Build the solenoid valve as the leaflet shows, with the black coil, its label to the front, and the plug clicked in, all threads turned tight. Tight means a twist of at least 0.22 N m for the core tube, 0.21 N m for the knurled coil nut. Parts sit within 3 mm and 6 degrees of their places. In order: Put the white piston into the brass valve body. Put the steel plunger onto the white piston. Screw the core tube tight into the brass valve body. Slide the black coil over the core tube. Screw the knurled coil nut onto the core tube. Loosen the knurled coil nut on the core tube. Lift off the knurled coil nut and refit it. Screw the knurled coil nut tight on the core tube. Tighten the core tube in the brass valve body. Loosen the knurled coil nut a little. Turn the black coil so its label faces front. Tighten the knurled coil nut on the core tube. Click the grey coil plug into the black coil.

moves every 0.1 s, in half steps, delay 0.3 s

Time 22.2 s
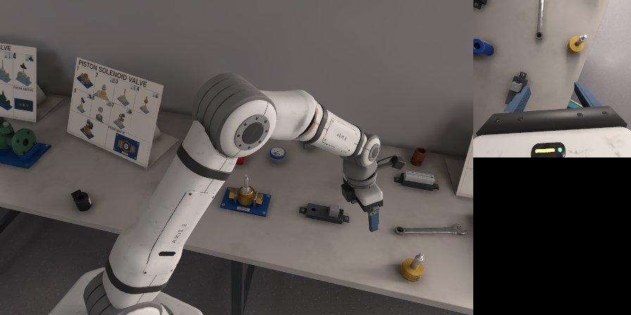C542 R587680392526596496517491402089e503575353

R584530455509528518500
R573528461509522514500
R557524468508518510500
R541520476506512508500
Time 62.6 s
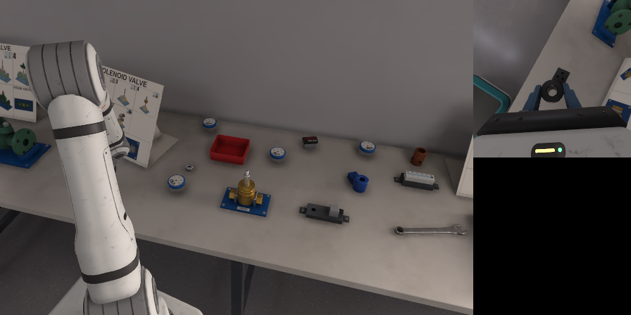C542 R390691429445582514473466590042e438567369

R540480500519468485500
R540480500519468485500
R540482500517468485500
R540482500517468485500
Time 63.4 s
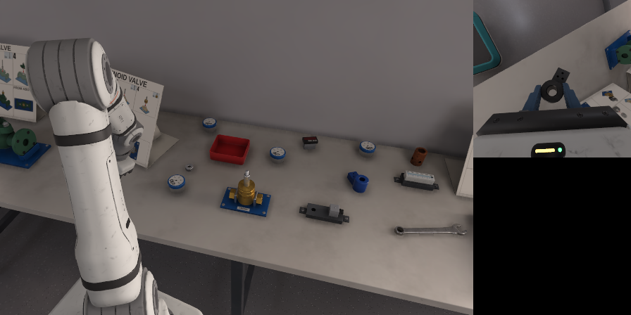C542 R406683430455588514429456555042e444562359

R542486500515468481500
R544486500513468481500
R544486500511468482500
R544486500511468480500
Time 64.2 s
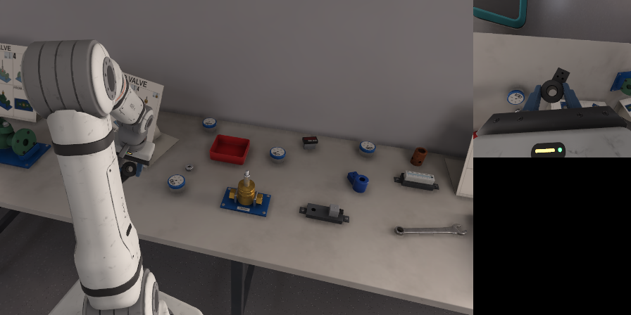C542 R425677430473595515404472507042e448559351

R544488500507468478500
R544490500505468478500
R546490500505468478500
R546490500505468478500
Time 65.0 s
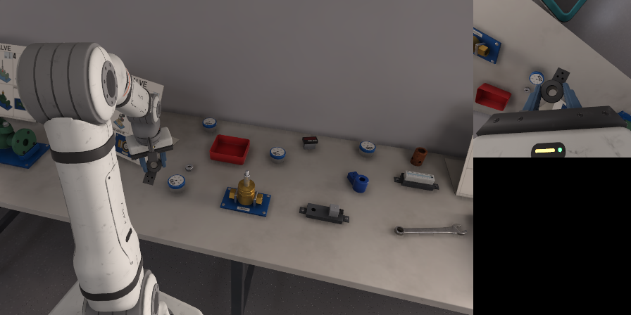C542 R444673430495598517409503458042e450558346

R546492500499468476500
R546492500497468476500
R546492500497468476500
R546492500495468476500
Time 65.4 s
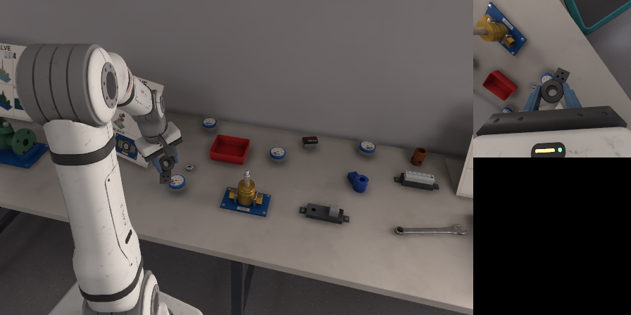C542 R453671430507598518423517438042e451557345

R546492500495470476500
R546494500493470476500
R548494500491470476500
R548494500491470476500
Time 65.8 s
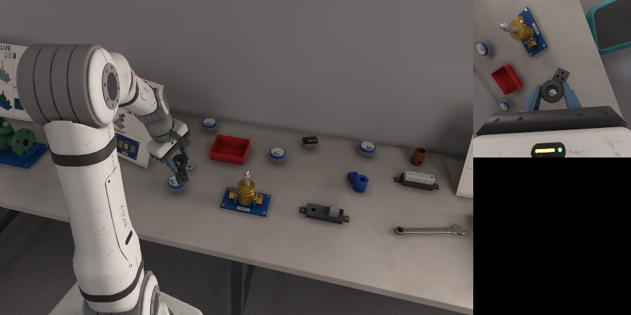C542 R463670430519596519444526422042e451557345

R546494500491470476500
R544496500489470476500
R546496500487470476500
R546498500487470476500
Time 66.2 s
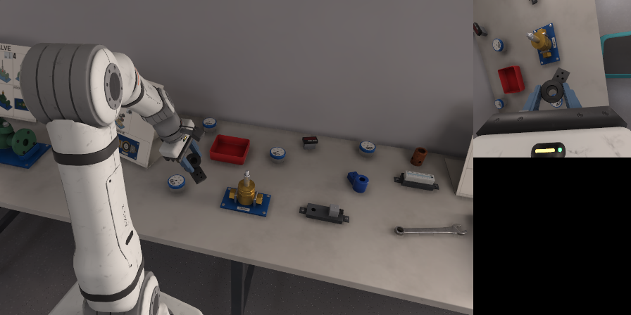C542 R473669431531593519467529410042e452557345

R546498500487472476500
R540498500487474478500
R536498501487478480500
R532500499487480482500
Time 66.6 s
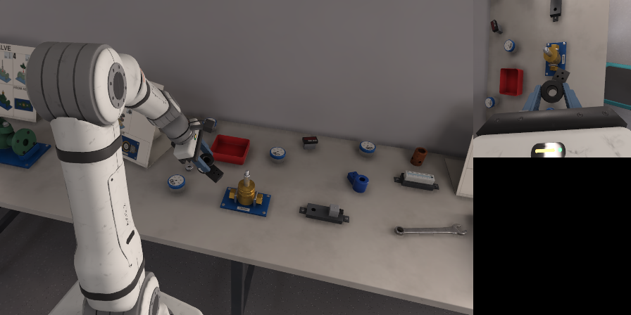C542 R483669431542589519493524403042e453558347

R530500499487480484500
R532502499485480485500
R536502499485478483500
R530502501487482484500
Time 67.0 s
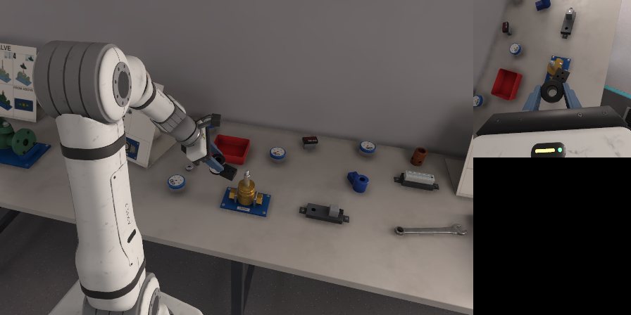C542 R491669431551584519512514402042e454558349

R520502499492488490500
R508500500496494494500
hold
R500498500
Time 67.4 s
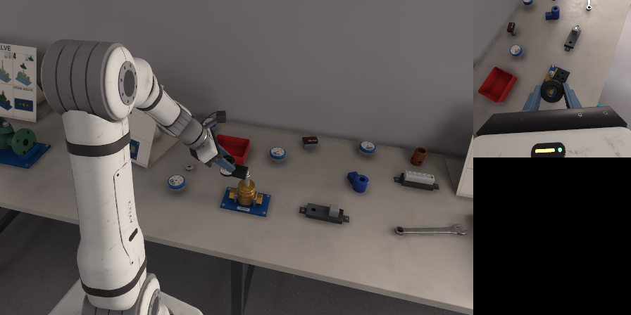C542 R497669431558580518528502404042e455559352

hold
R502498502
R516500507
R533500513
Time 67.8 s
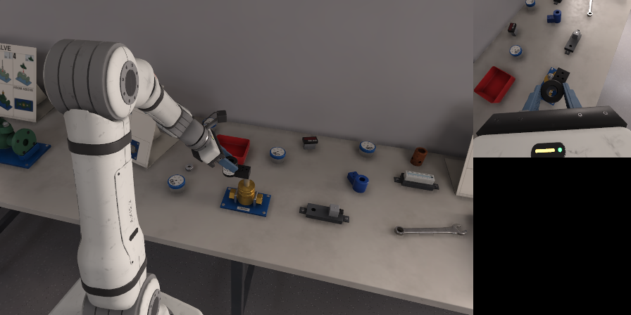C542 R499670431559579518530499405042e455559352

R545502518
R547504520
R539512516500500500500
R531520513
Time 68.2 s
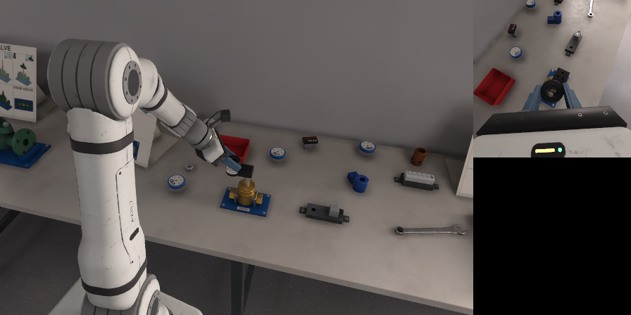C542 R502670432559579518530500405042e456560354

R516528505
R506532504
R500534500
R500536498
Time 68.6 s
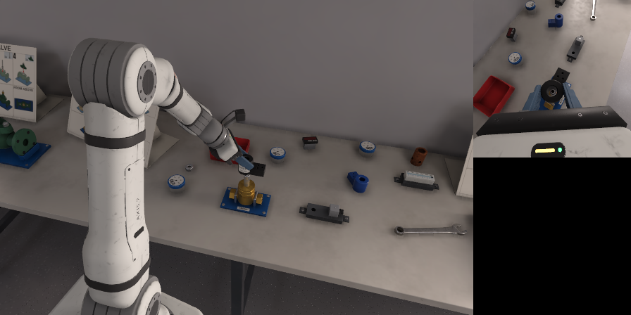C542 R510673436559579518530500405042e460562359

R498544498
R500544500
R500536500
R500522500
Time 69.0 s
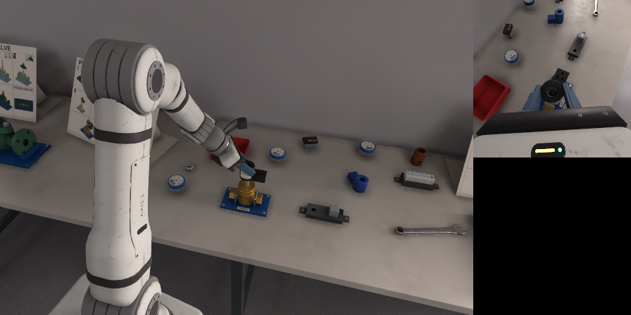C542 R511680436559579518530499405042e462564364

R500512500
hold
hold
R500500500
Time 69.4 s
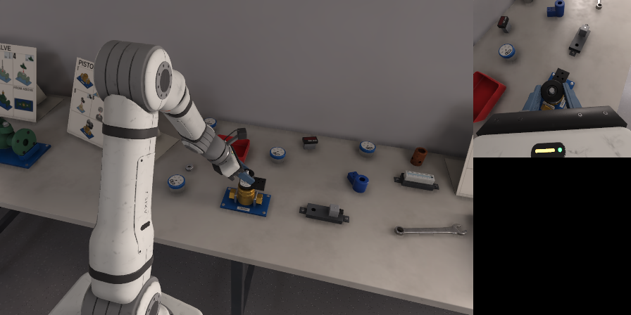C542 R511688436559579518530500405042e463567370

R500500500500500502518
hold
hold
hold
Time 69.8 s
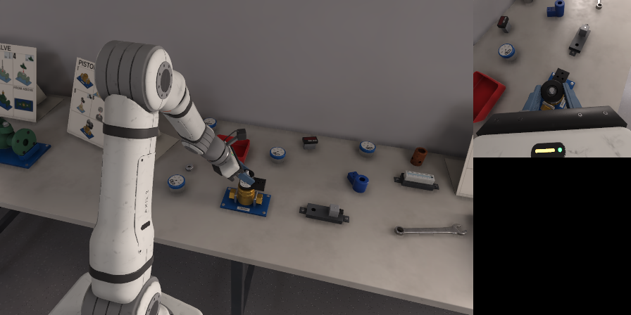C542 R511688436559579518530500405042e463567370

hold
hold
R500480500500500500512
R498458500
R492440504502500502500
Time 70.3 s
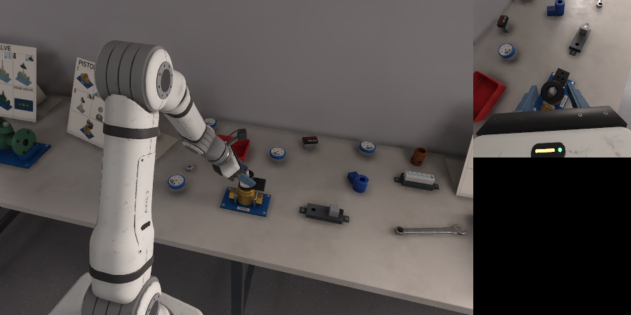C542 R511688436558579518530500405060e463567370

R484438511
R465456527498498506500
R444480542496494510500
R426508557491492516500
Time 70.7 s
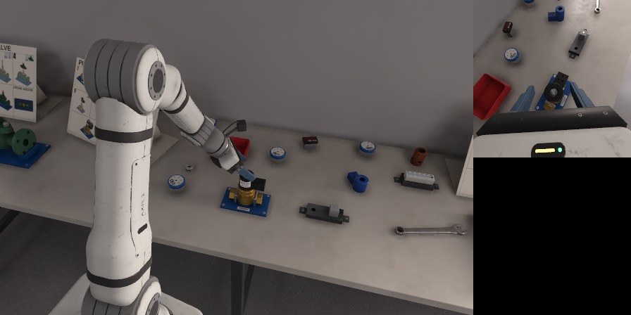C542 R510679437558579519530501405072e461564365

R416528563487492521500
R413544565483492525500
R410550564483492527500
R412554561485492529500
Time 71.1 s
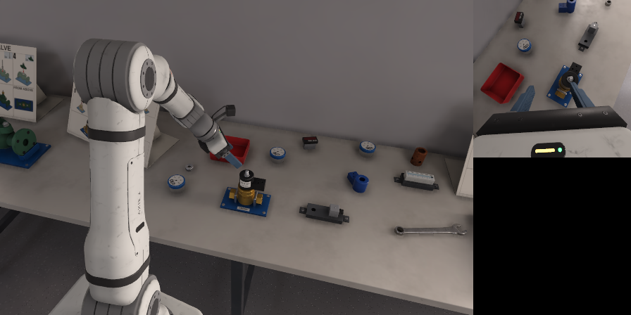C542 R498676446550585517534499406072e458564365

R414558561485492531500
R416562559487490533500
R418564557487490535500
R428560549489492532500
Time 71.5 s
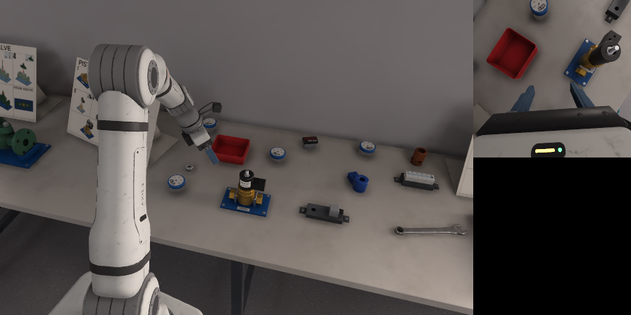C542 R479687459533594509539495408072e455572379

R440552542493494528500
R455540530497496522500
R471528519497496516500
R486516511498498510500
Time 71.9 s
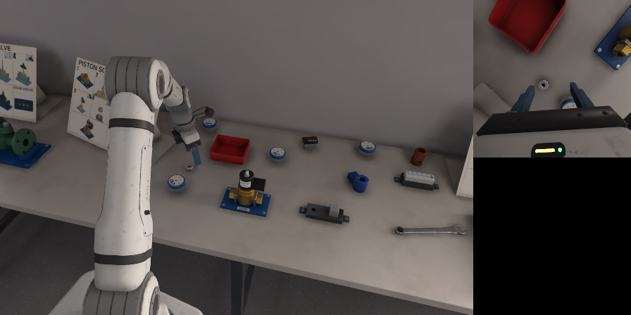C542 R463700471510599501546497411072e454584393

hold
hold
hold
hold
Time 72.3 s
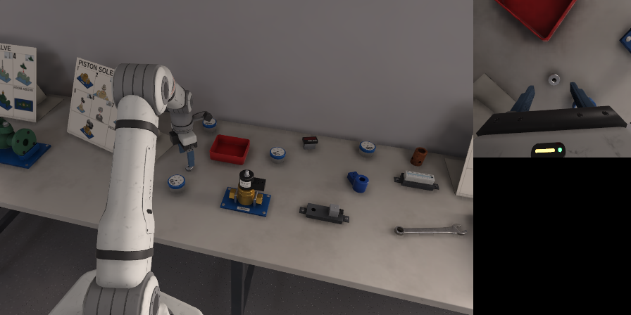C542 R458705474500600500548500412072e454590399

hold
R504514498
R508530496500500500475
R510542496
R506542498
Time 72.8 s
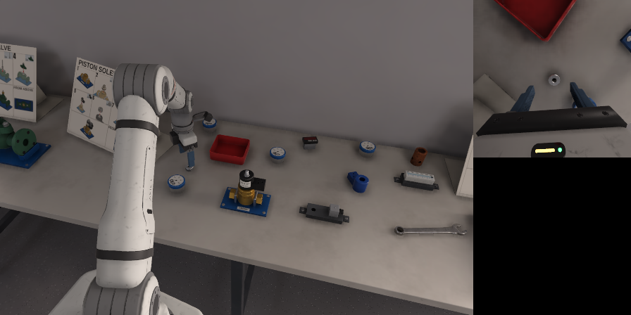C542 R458705474500600500548500412072e455590399

R502536498
R500528500
hold
R502504500
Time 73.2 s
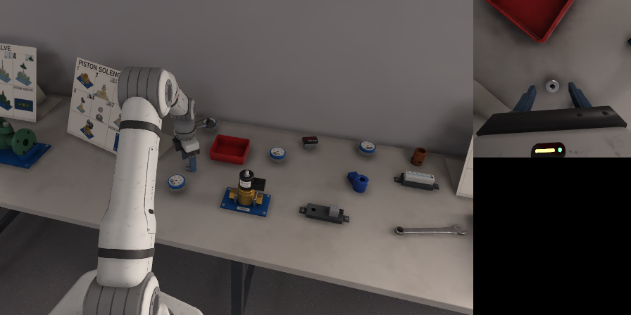C542 R459713474500600500548500412061e456594402

hold
R500500498500500500460
R500500500500500500460
R500500500500500500460
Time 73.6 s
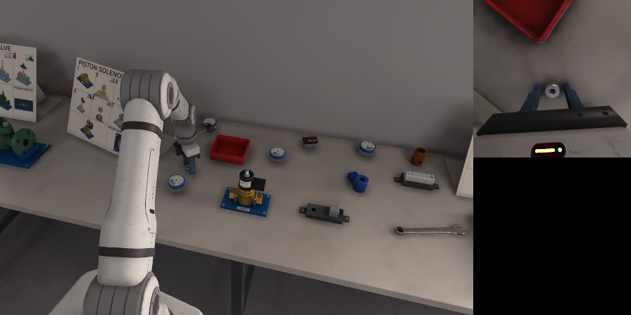C542 R459716474500600500548500412047e456596403

R500498500500500500463
hold
hold
hold
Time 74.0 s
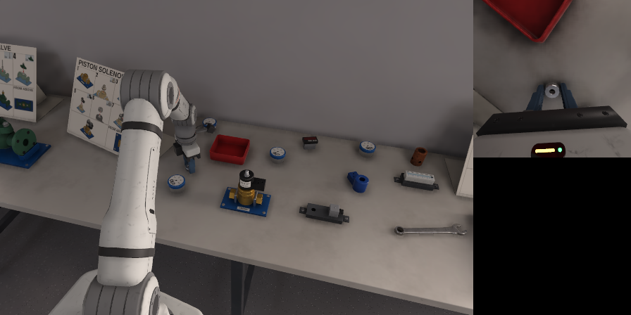C542 R459716474500600500548500412030e456596403

hold
R502484498
R508468494
R521454483
R535448473
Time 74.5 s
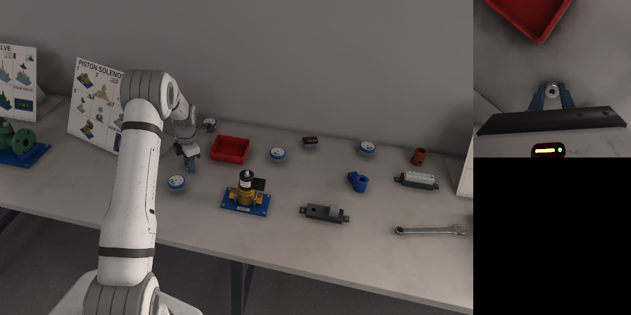C542 R459716474500600500548500412029e456596403

R549440462
R558436454
R566436449
R568440449500502498500
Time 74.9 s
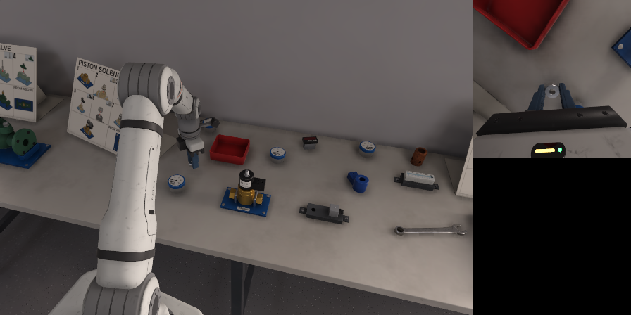C542 R465706470500600500548500412029e458590398

R568442447
R570444447500504500500
R572446445500506500500
R572448445500506500500
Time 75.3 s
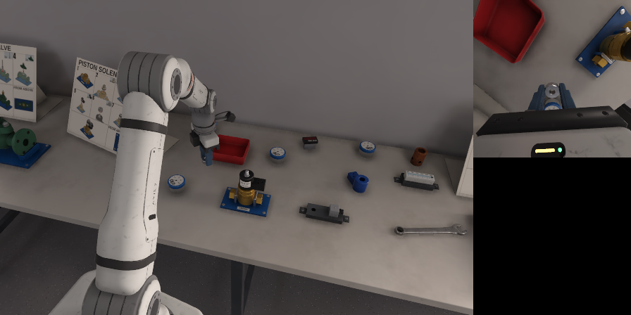C542 R478693459500600501547500412029e463579387

R574452445500506498500
R574458445500506498500
R568468447498506500500
R560480454498506500500
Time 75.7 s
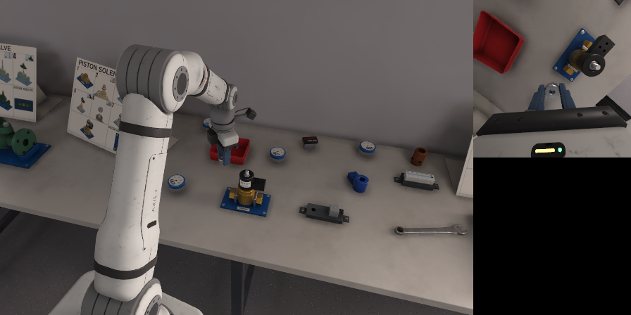C542 R493682448500600501544501410029e468571375

R545492466498506500500
R529504477496504500500
R514504487
R506502496
